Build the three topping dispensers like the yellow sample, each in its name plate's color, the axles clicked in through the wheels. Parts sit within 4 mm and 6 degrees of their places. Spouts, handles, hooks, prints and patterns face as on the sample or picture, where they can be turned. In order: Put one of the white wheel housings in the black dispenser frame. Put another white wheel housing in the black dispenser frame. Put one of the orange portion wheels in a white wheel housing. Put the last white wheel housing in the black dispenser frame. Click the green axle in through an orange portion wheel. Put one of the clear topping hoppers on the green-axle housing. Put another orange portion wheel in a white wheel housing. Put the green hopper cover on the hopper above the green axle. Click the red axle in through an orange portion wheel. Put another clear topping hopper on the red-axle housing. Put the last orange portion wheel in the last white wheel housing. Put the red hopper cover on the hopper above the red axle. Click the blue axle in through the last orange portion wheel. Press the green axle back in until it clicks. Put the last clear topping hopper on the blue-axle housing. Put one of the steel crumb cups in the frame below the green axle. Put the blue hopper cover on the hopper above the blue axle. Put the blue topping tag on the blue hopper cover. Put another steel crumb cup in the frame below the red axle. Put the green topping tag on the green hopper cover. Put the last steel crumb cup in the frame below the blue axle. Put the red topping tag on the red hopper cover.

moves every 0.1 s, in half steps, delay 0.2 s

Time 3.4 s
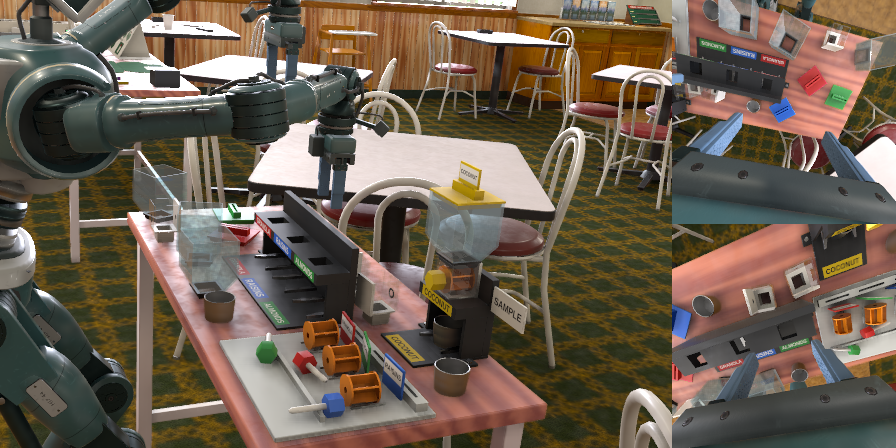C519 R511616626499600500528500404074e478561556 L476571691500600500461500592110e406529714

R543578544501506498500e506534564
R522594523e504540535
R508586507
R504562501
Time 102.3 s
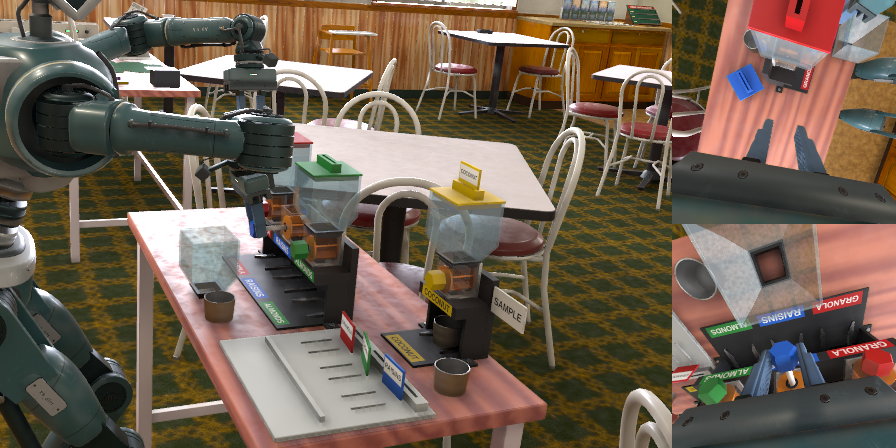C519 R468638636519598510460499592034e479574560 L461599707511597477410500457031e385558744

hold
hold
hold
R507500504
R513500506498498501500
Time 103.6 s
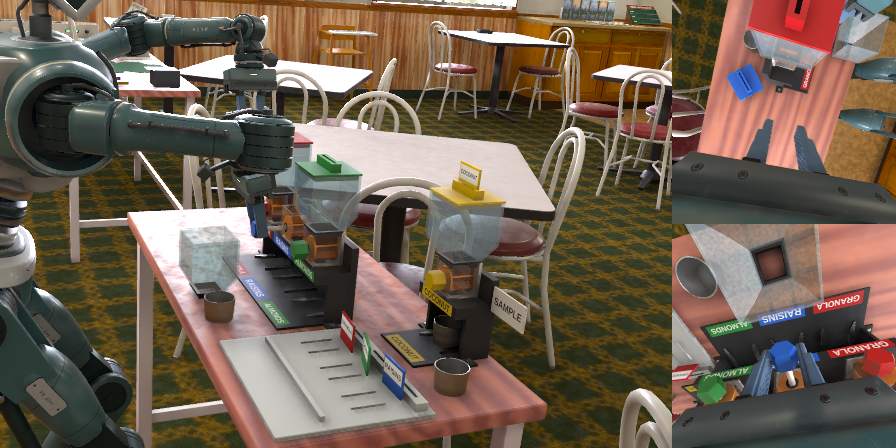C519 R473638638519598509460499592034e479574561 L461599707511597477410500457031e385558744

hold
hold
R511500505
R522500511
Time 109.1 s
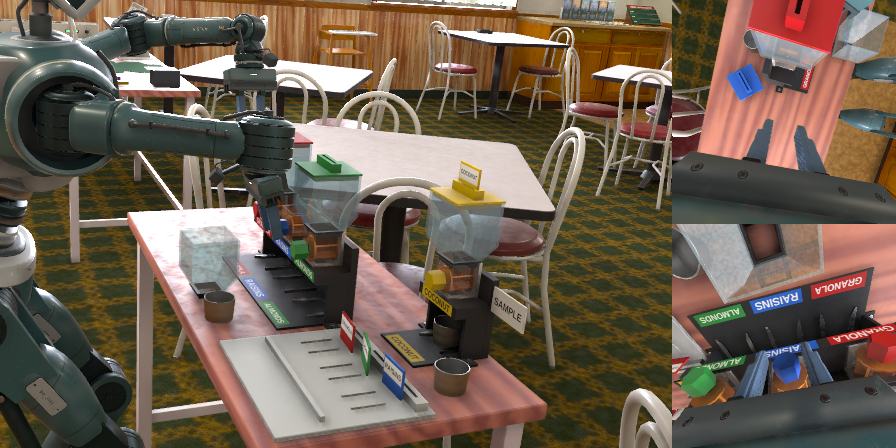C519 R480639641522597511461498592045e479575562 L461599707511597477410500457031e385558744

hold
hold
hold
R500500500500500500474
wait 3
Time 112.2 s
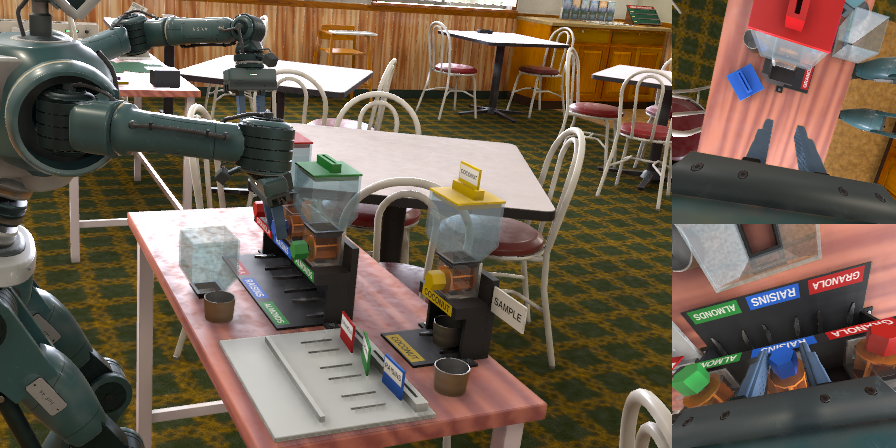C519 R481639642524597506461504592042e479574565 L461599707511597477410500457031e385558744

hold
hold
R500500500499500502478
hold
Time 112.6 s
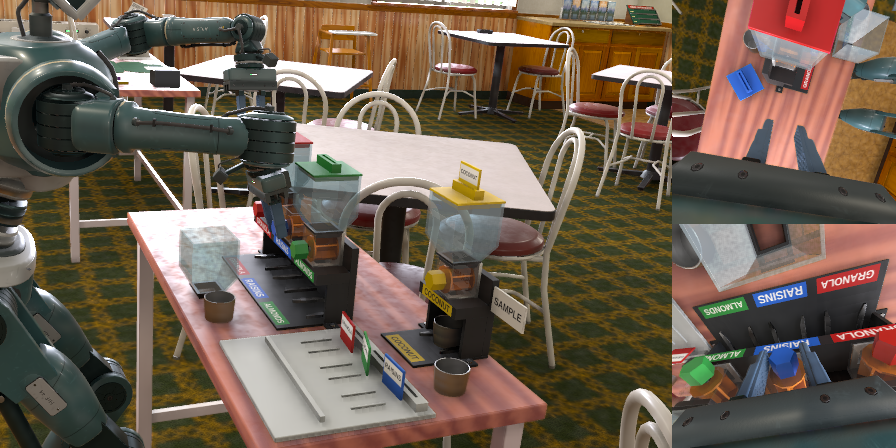C519 R481639642526597504461507592042e480574567 L461599707511597477410500457031e385558744

hold
hold
R498500499
R494500498
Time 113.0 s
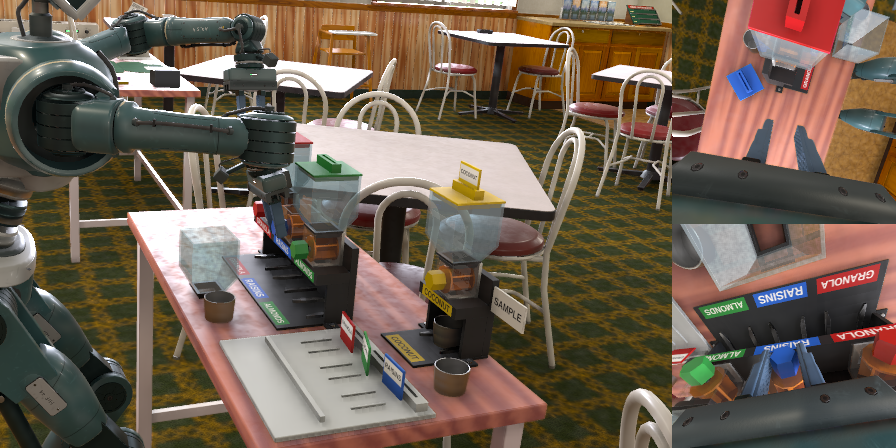C519 R481639642525597504461507592033e480574567 L461599707511597477410500457031e385558744

R491500495
R485500493
R480500492e501494496
R480500492501500502500e500494494
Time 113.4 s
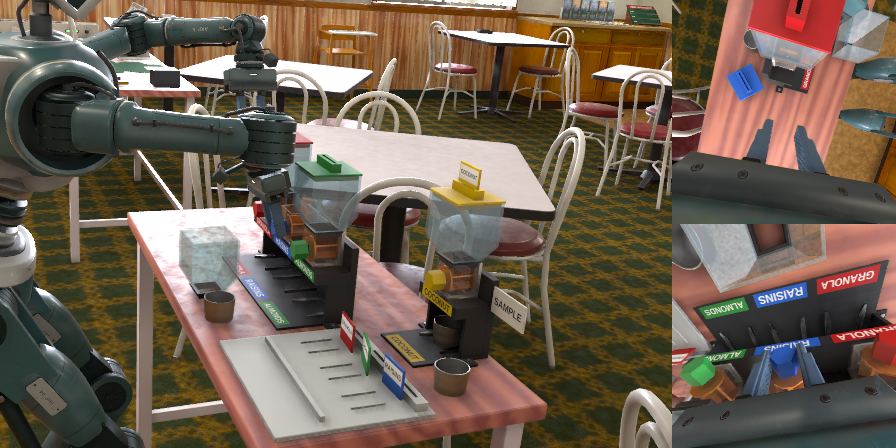C519 R480639641526596504461507592034e480574566 L461599707511597477410500457031e385558745

R477500493508500507500
R483498495520500510500
R498498499522500511500
R502500501513500506500
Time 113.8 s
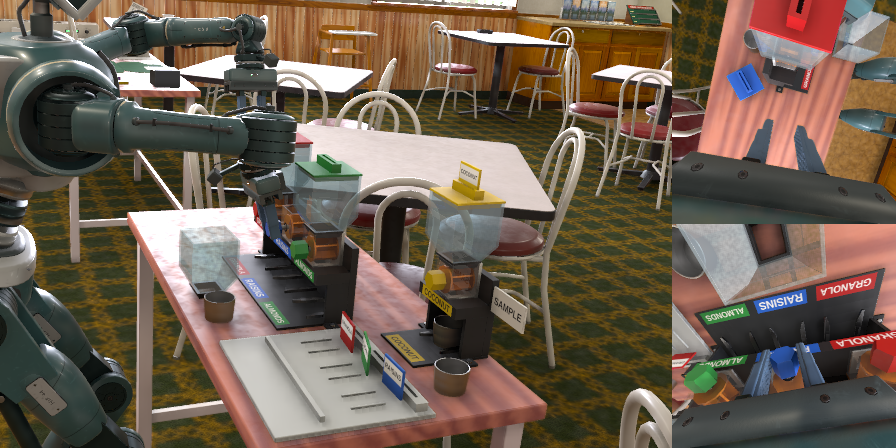C519 R477639640523597511461499592033e479574562 L461599707511597477410501457031e385558744

hold
hold
hold
R508500502
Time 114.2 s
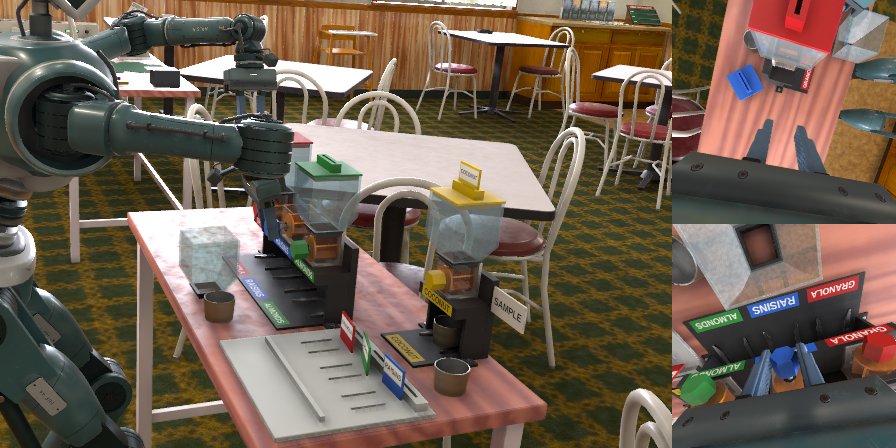C519 R477639641520597516461493592033e479575558 L461599707511597477410500457031e385558744

R515500507
R520500510499500502500
R520500508
R519500508
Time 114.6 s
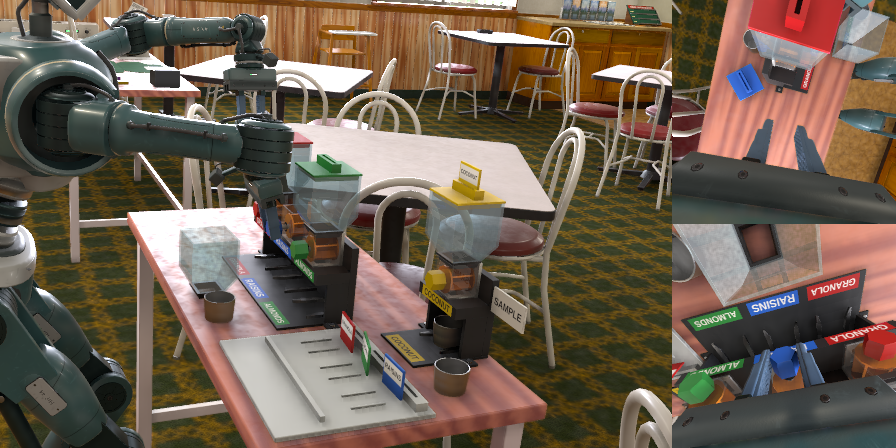C519 R479639641520597516461493592033e479575559 L461599707511597477410500457031e385558744

R520500508
R522500509
hold
hold
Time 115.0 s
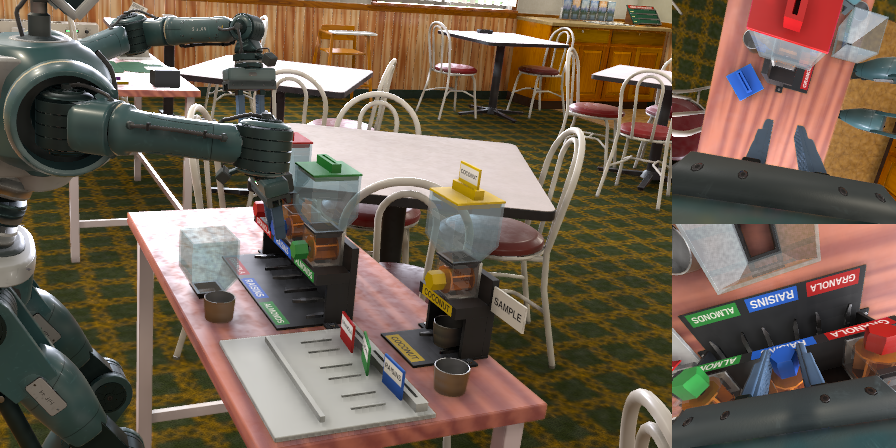C519 R481639642517597515461493592034e479576560 L460599706511597477410501457031e385558744

hold
R522500509
R526500510
hold
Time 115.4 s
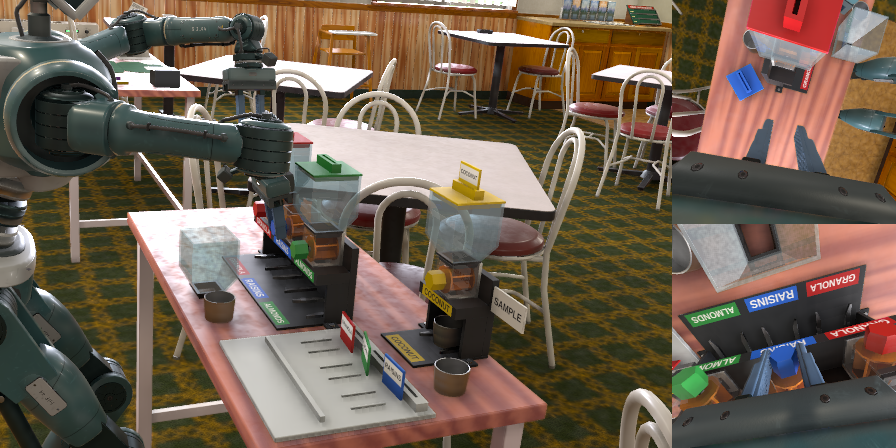C519 R481639642517597515461493592034e479576560 L460599707511597477410501457031e385558744

hold
hold
hold
R508498502504502495510
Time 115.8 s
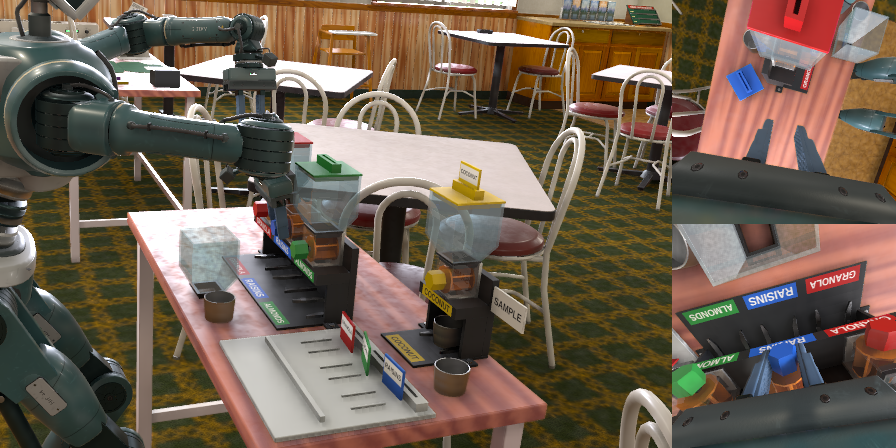C519 R482639643517597515461493592032e479576560 L461599707511597477410501457031e385558744

R496498499
R493498496496500493500
R490500493484500491500
R490500493476500489500
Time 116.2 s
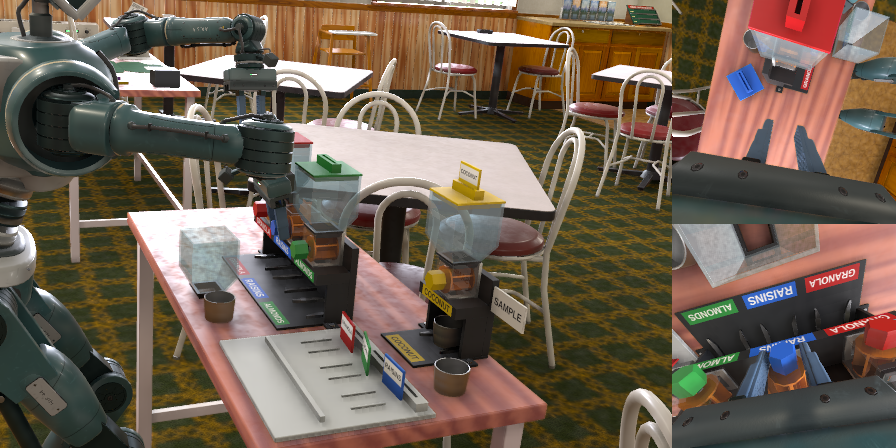C519 R481639642521597513461496592042e479575560 L461599707511597477410500457031e385558745

R494500494476500489500
R497500497483500493500
hold
hold
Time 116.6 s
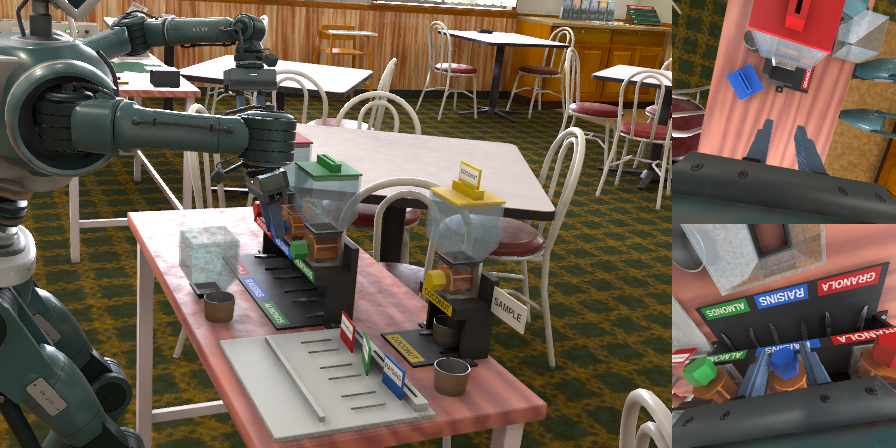C519 R480639641527596500461511591042e480573568 L461599707511597477410500457031e385558744

hold
R500500500500500500486
hold
hold
hold
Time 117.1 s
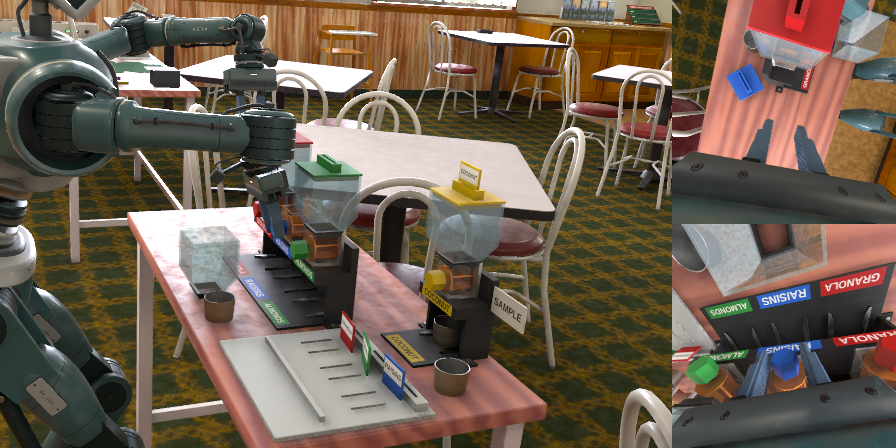C519 R480639641527596500461511591034e480573569 L461599707511597477410500457031e385558744

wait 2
R499500502508500502500
R499500502520500508500
R499500502531500514500
R499500504535500517500
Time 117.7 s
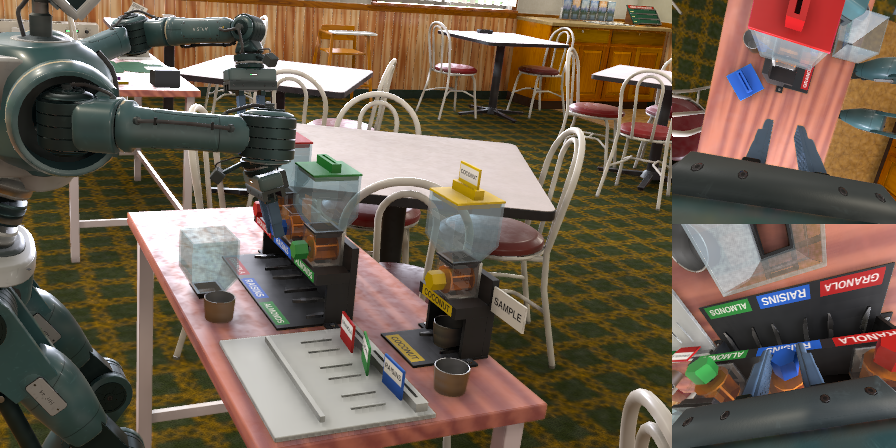C519 R480639641525597506461504592033e479574565 L461599707511597477410500457031e385558744

R499500504528500513500
R499500502
hold
hold
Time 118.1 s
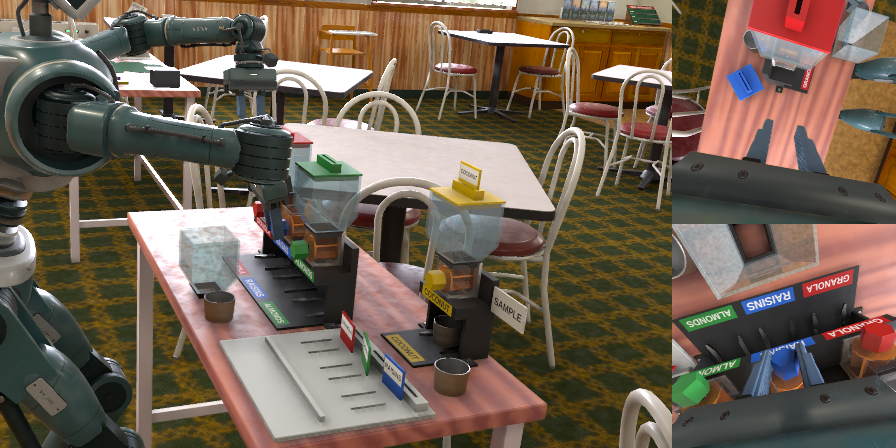C519 R480639642517596524461484591033e478578555 L461599707511597477410500457031e385558744

hold
R500500500500500500510
hold
hold
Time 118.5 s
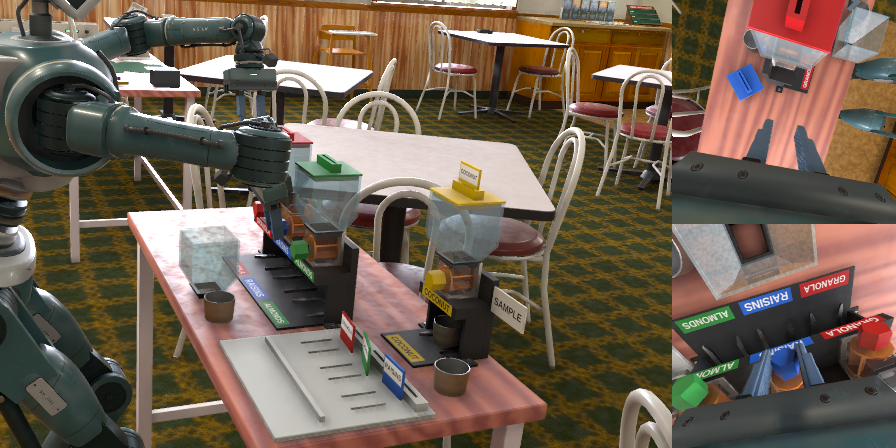C519 R480639642517596524461484591033e478577555 L461599707511597477410500457031e385558744

hold
hold
R491498495e500490500
R480496490497500497500
R478494489491500495500
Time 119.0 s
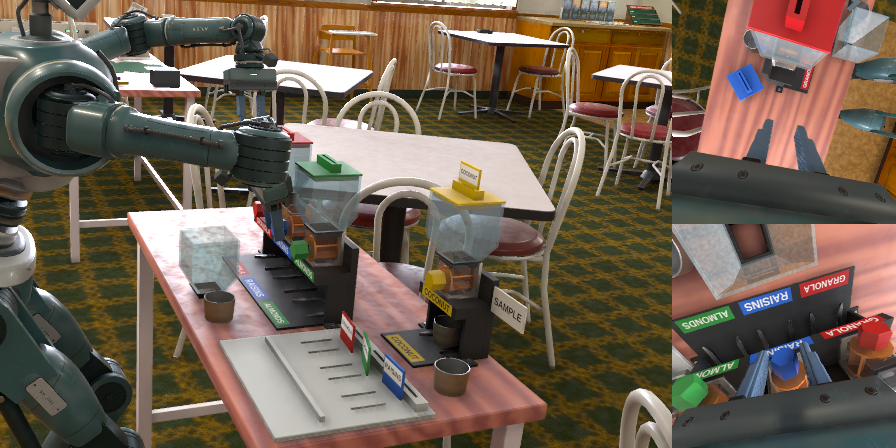C519 R479639642517596524461484591043e478577555 L461599707511597477410500457031e385558744

R484494491486500492500
R491496495483498488500
R493496496483498488500
R495494496483500488500
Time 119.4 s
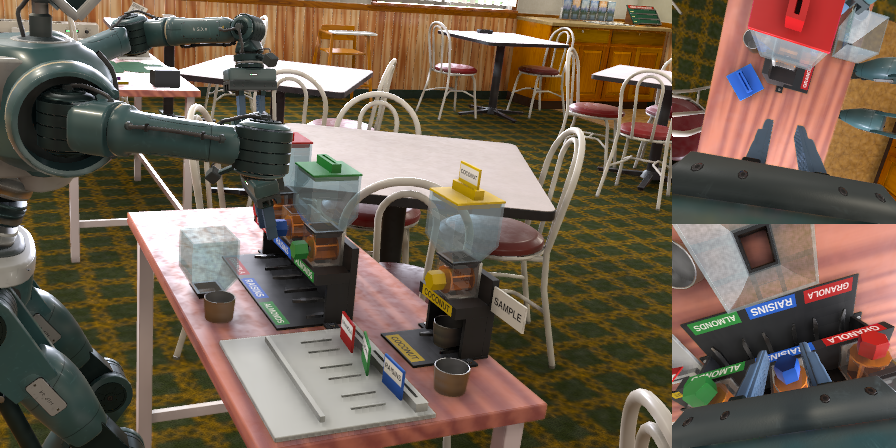C519 R475638640522596515460495592043e479574559 L461599707511597477410500457031e385558744

R495496494485500489500
R499496498490500493500
hold
R500500500
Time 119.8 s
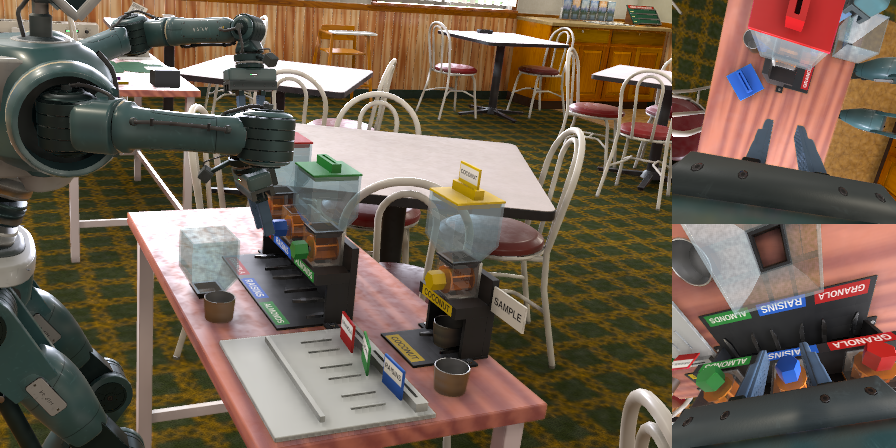C519 R475637639529596505460507591043e479572565 L461599707511597477410500457031e385558744

hold
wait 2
R500500500500500500470
hold
hold
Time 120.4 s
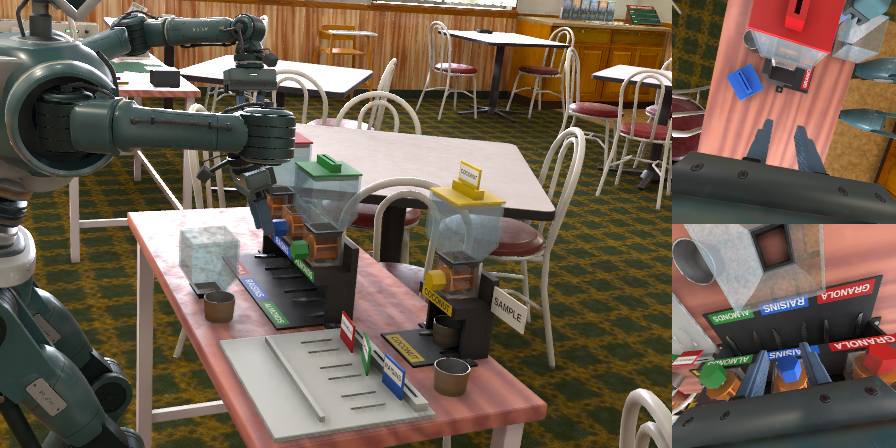C519 R475637639529596505460507591042e479572565 L461599707511597477410500457031e385558744

hold
hold
hold
hold
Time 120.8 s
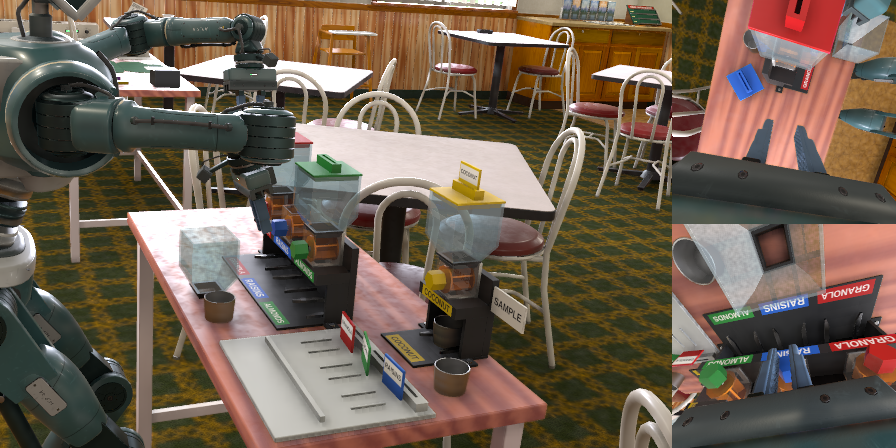C519 R475637639529596505460507591013e479572565 L461599707511597477410500457031e385558744

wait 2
R503500503
R509500505
R511500505
R507500504501500502500
R503500503511500505500
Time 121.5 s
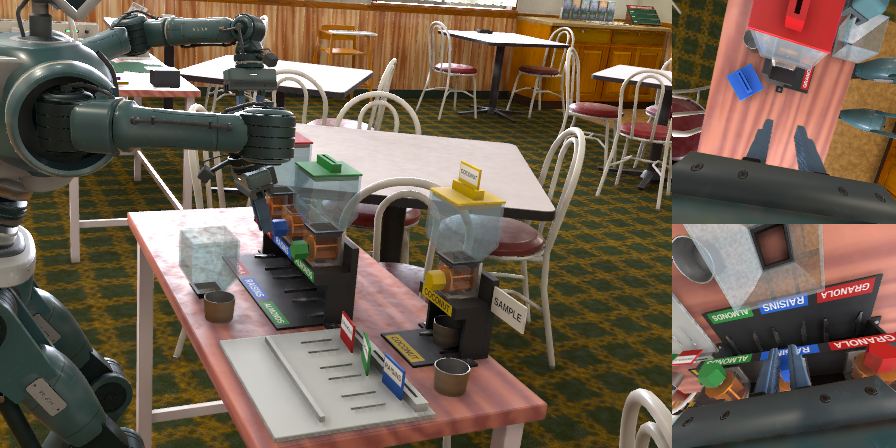C519 R476637640529596505460507591013e479572565 L461599707511597477410500457031e385558744

R504500501519500508500
R504500499515500505500
hold
hold
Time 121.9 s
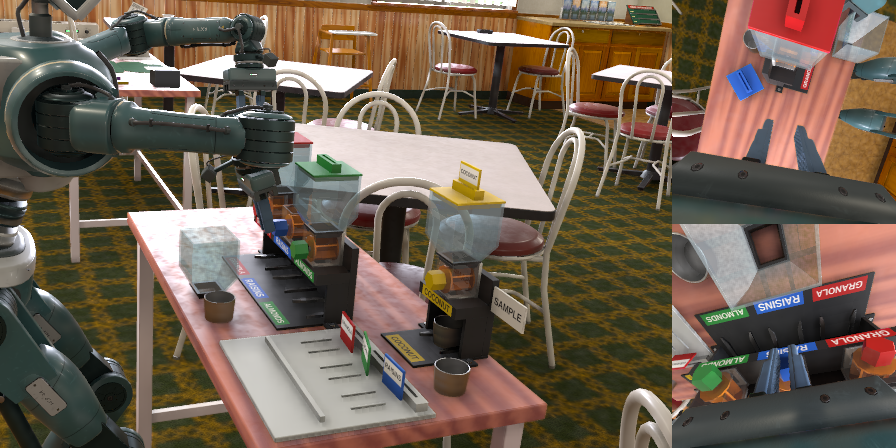C519 R476637640525596513460498592013e479573560 L461599707511597477410501457031e385558744

hold
R506500502
R508500502502500501500
R507500504511500503500
R509500505519500506500
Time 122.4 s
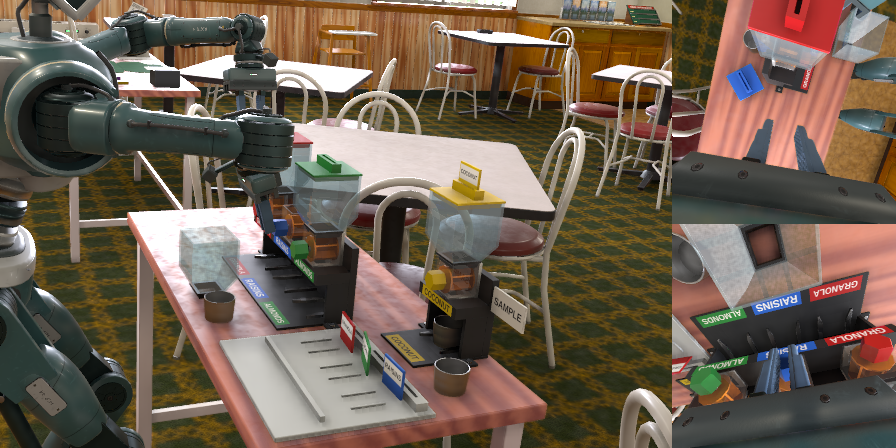C519 R476637640524596514460497592013e479574560 L461599707511597477410501457031e385558744

R511500503515500505500
R515498505
R517498507
R519498506
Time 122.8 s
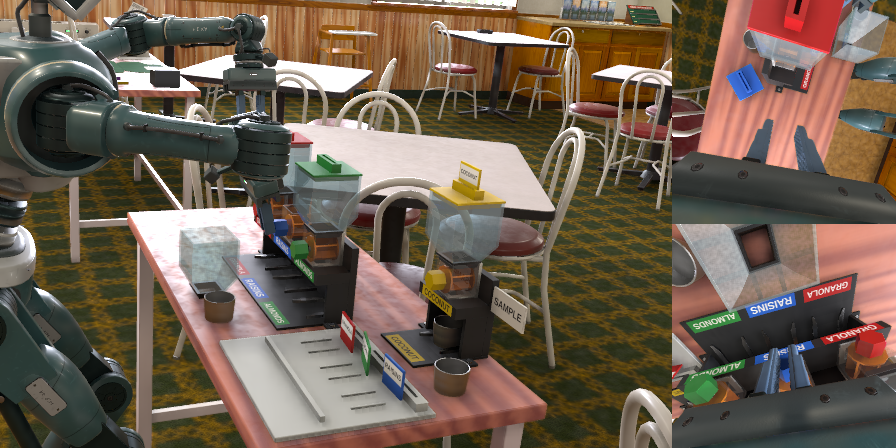C519 R476637640519596522460487591013e478575555 L461599707511597477410501457031e385558744

R519498506
hold
hold
R493500496503502497495
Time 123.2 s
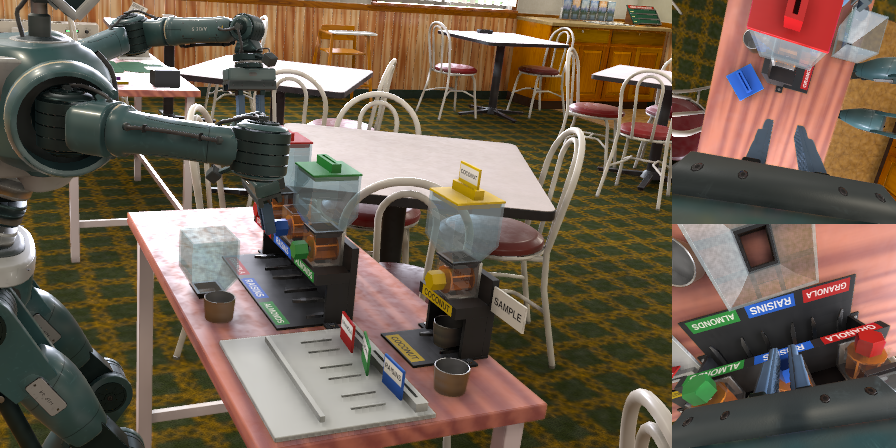C519 R476637640518596522460487591013e478576555 L461599707511597477410501457031e385558744

R467496484501500498500
R456474472499498498500
R469448464500500492500
R501452456503502484500
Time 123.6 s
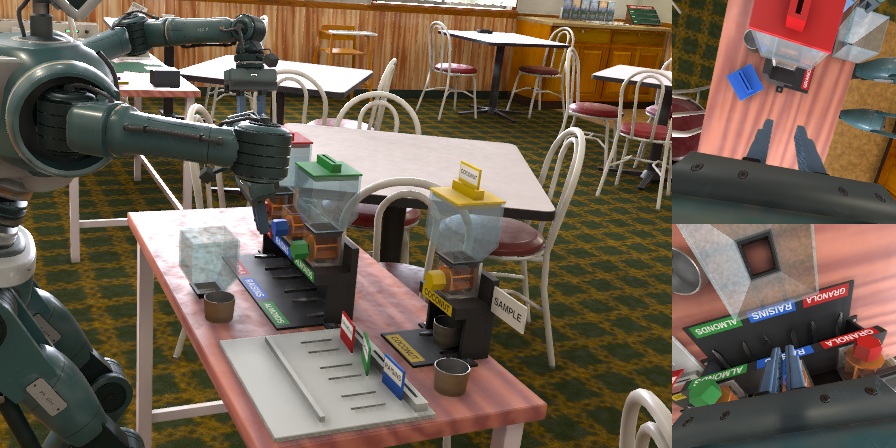C519 R471635637519596522459487591006e478575552 L461599707511597477410500457031e385558745

R528476448503502476500
R543510440502502471500
R548536433504502468500
R550542432506502466500
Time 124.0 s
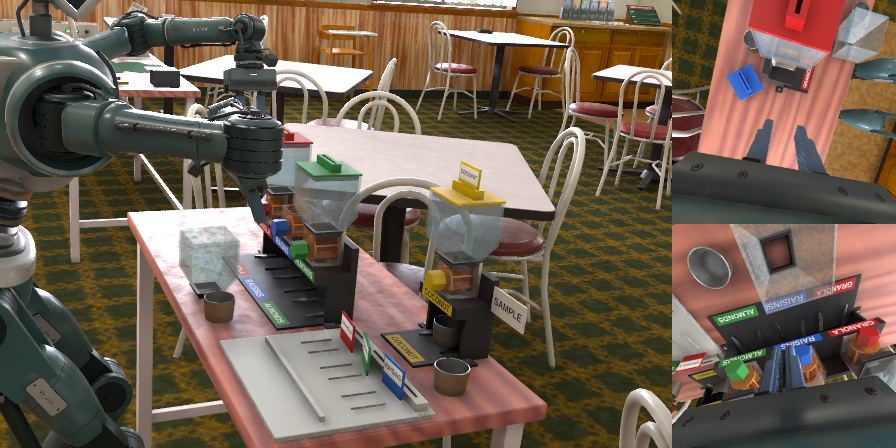C519 R476631625537590524459492591006e475572541 L461599707511597477410500457031e385558744

R549532435505502468500e465518431
R539522447504502474500
R527514460504502480500
R515508479502502488500
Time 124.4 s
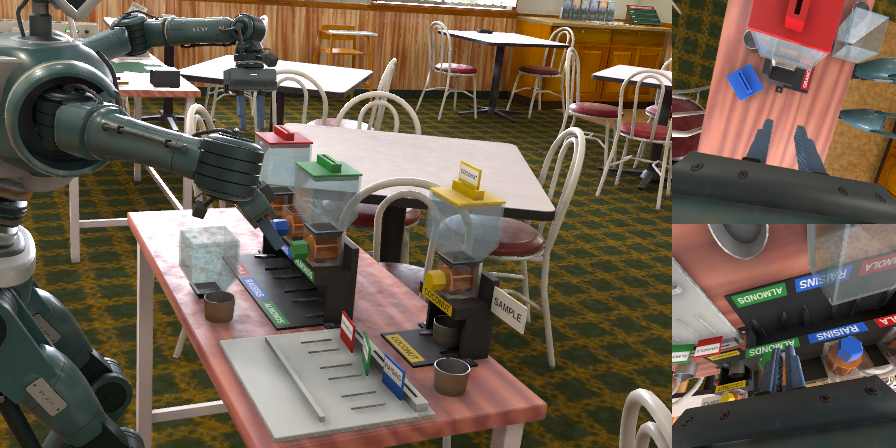C519 R485637613555579527459497591006e468577527 L461599707511597477410500457031e385558744

hold
hold
R500500500
hold
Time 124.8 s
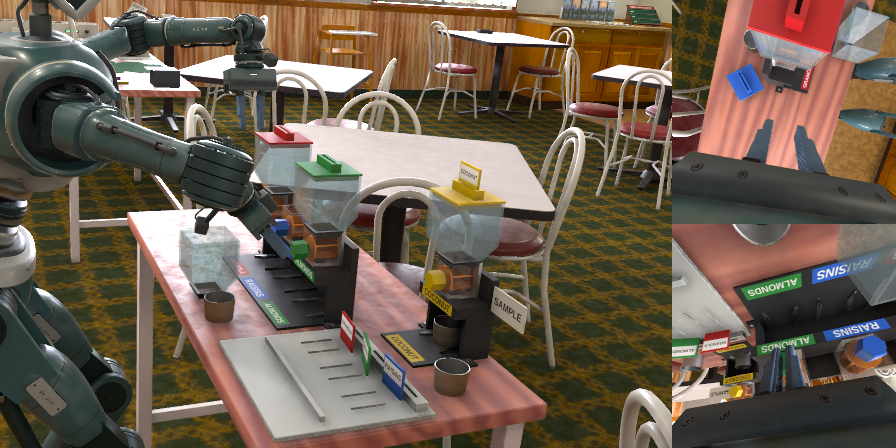C519 R486638611558577527460498592006e466578524 L461599707511597477410500457031e385558744

R506500502
R511500505
R513498506
R513498506
R513500504
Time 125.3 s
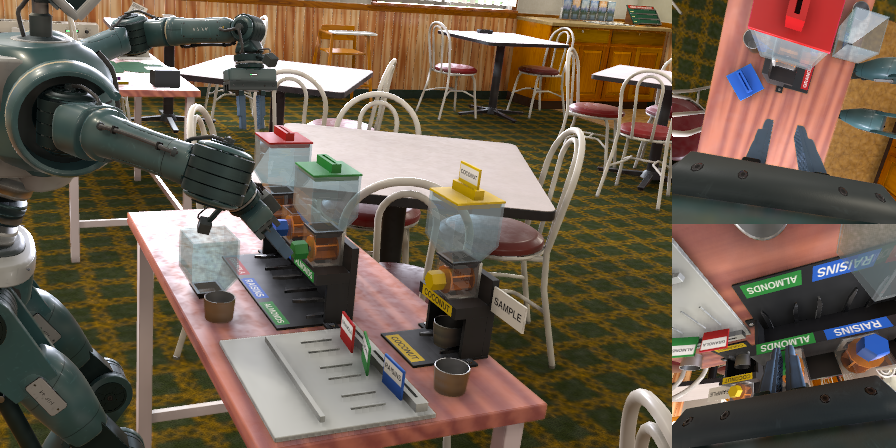C519 R488638612558577527460498592006e466578525 L461599707511597477410500457031e385558744

R513500504
R519498508
R522496509
hold
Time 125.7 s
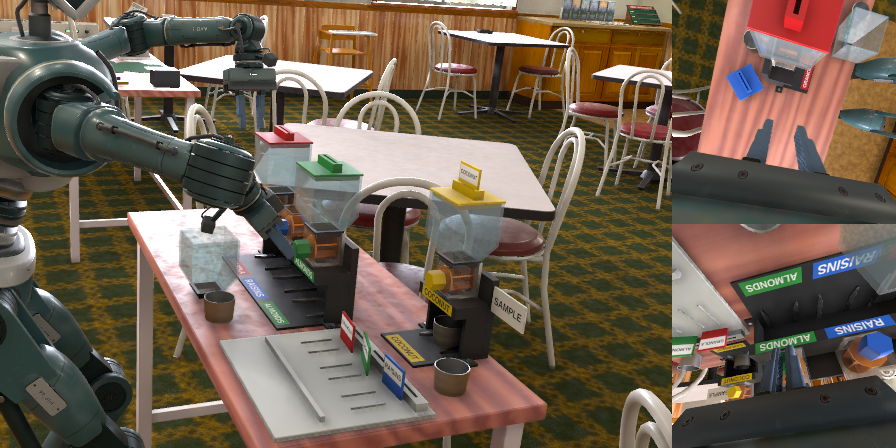C519 R489638612557578526460498591006e467577525 L461599707511597477410501457031e385558744

R521496506
hold
hold
R511500503501500498520 L490506486500500500540
R500500500500500500500 L474510469500500500540
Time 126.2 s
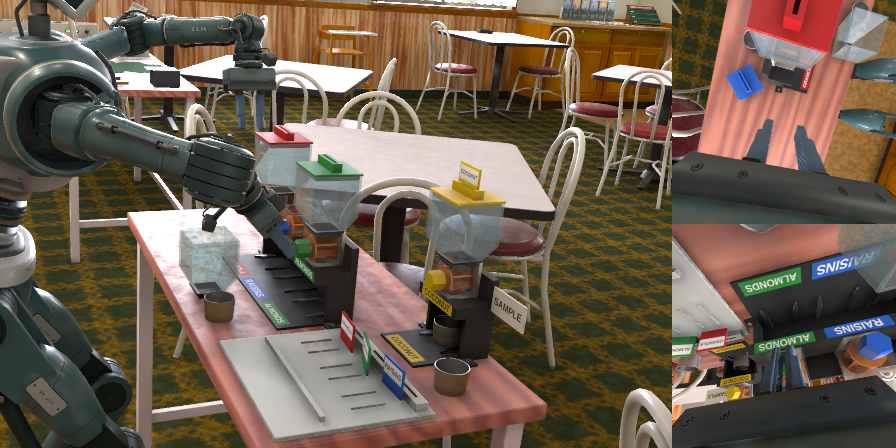C519 R489638613556579526459498591006e467577526 L460599707511597477410501457031e385558744

R483498493 L457514449500500500540
R465498483 L445516433500500500540
R460506467499494504500 L441520417500500500540
R476518455497488510500 L448526411500500500540
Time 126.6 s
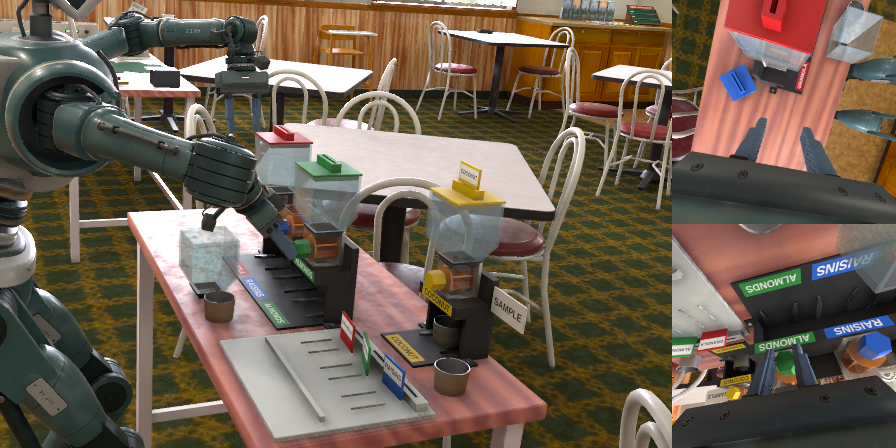C519 R485637611555579526459498591026e466577524 L452602697512597478410501457061e382559746

R518530449495488511500 L461532407499500502540e524492490
R557532448495494509500 L477534405
R581520445499512504500 L492536403
R584504444501528498500 L500540402
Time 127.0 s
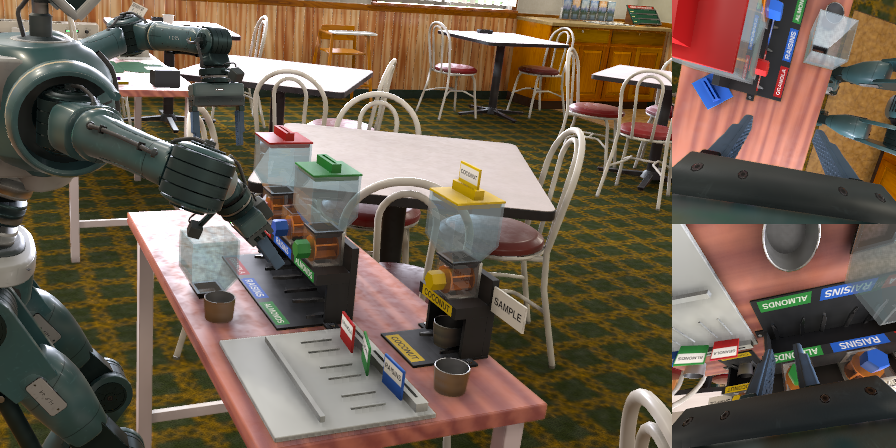C519 R486641603549582528454498589026e458577514 L444607680512597478410501457093e386558744

R574492447502534494500 L506540404
R567488451502536492500 L510542405
R562486454503538490500 L514542404
R560484455501538490500e506492506 L516540405e579504434
